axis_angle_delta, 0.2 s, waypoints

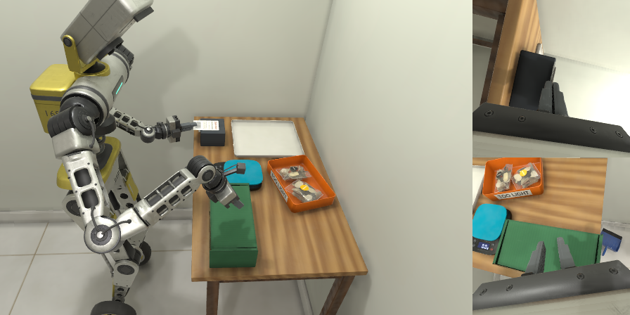R 501 -228 181, 51 26 -82, 45 -89 0, 23. L 310 326 76, 89 46 -3, 3 1 100, 1. Base. Camera 452 -982 971, 4 77 -63, 100 1 7

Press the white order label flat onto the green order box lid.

left position: 0.0 0.0 0.0; rotation: -0.32 0.19 -0.93 0.5; gripper: 0.0
base: 0.0 0.0 0.0
